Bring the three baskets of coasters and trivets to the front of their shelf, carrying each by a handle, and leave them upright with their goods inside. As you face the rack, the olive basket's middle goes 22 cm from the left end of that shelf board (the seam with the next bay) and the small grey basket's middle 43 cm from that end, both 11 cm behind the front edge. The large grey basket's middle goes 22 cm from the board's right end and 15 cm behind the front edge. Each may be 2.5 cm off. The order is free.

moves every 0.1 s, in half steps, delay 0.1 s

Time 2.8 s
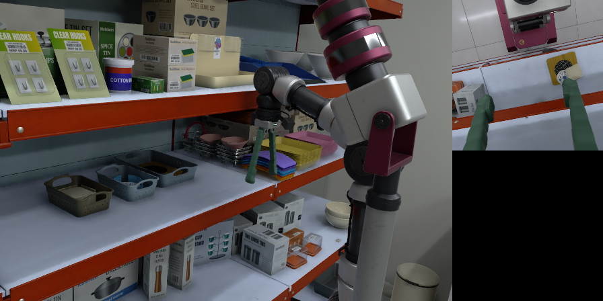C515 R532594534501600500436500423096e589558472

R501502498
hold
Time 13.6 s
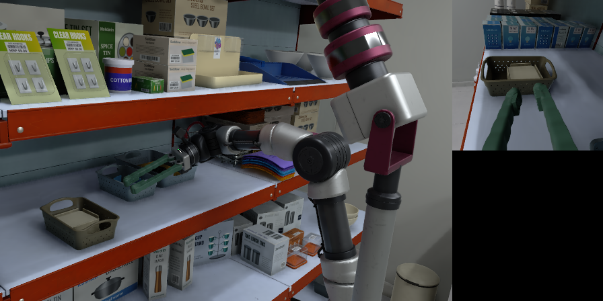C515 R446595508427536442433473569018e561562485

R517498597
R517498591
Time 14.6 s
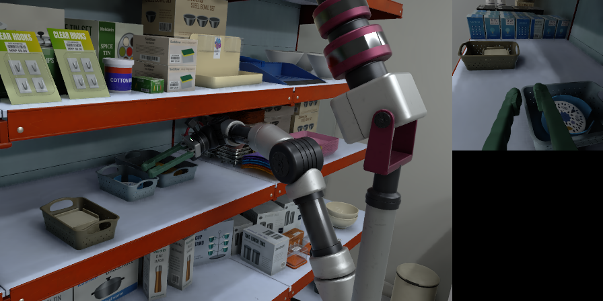C515 R451596539426536443433474570018e552570502

hold
R501500496
hold
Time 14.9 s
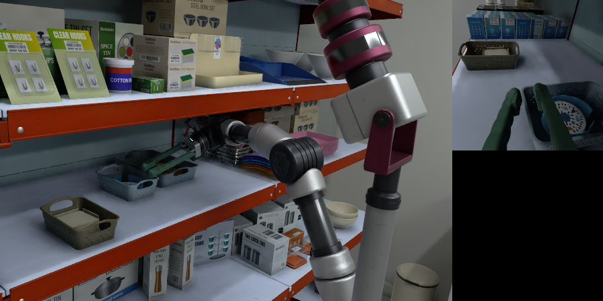C515 R451596538426536443433474570018e552570502

R501498496
hold
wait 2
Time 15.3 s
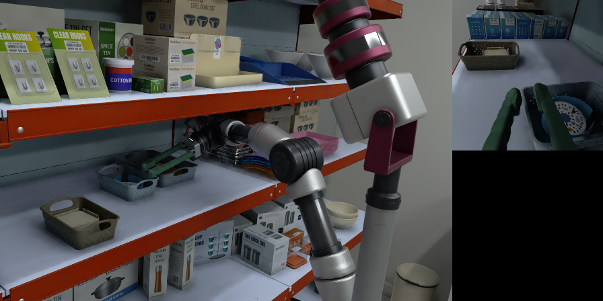C515 R451596538426536443433474570018e552570502

R504510499503496499500
R506522500504490495500
R503534499507490492500
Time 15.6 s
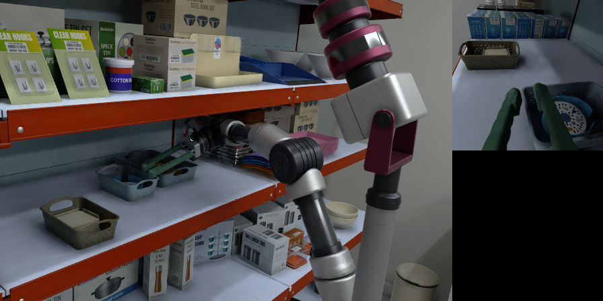C515 R451596538427537443433473569018e551570503

R499540497510492491500
R498536495510494491500
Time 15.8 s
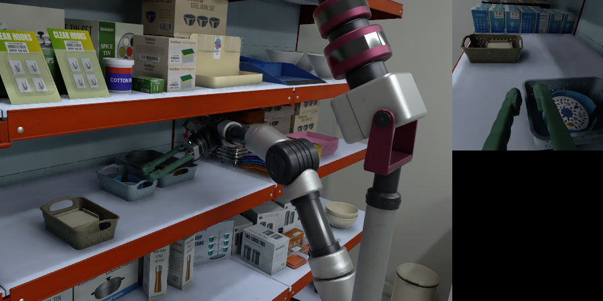C515 R451600539430541441429474566018e549572504

R498530495509496493500
R497522497506498496500
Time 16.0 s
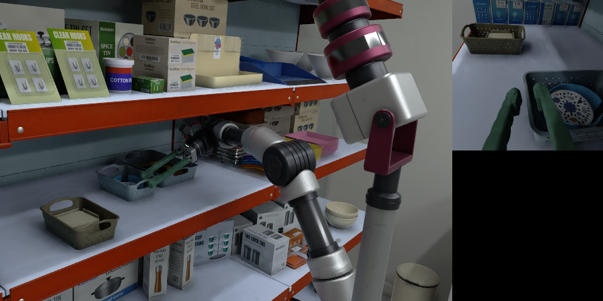C515 R451604538433545441427474563018e547573505

R499512496
R501504496503500499500
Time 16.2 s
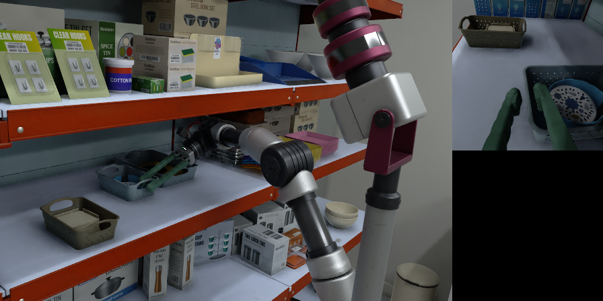C515 R450607538435548441425474562018e547573505

hold
hold
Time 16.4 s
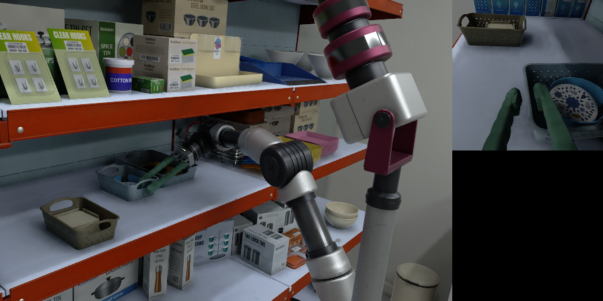C515 R450608538435548441425474561018e546573505

R503498497500500500482
hold
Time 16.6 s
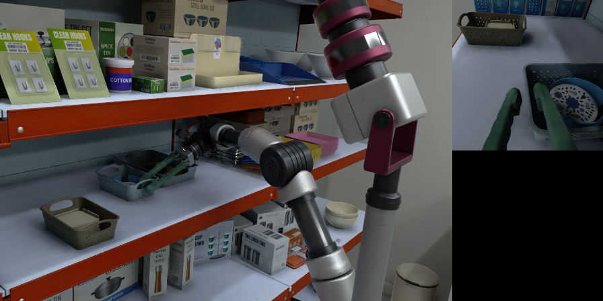C515 R450608538435549441425474561018e546573505

hold
hold
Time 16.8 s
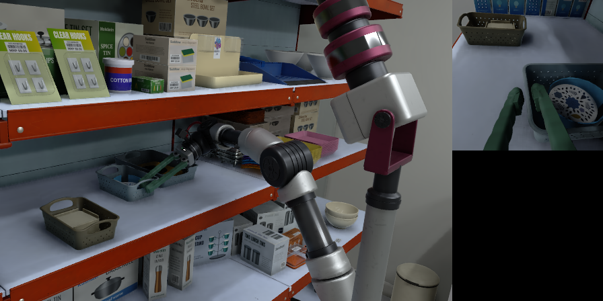C515 R450608538435549441425474561002e546573505

R503498497
R503492497
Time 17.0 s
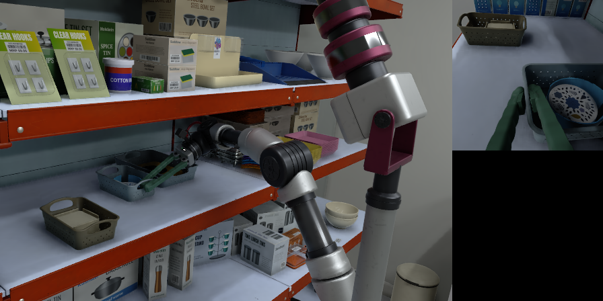C515 R450608538435549441425474561001e546573505

R503484497
R503476497503500503500
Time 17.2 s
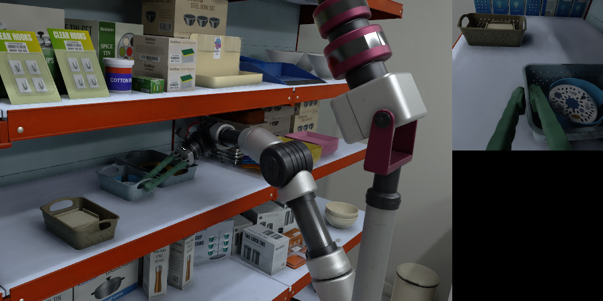C515 R450607538435549441425475561001e546573505

R503474497504500506500
R503480497
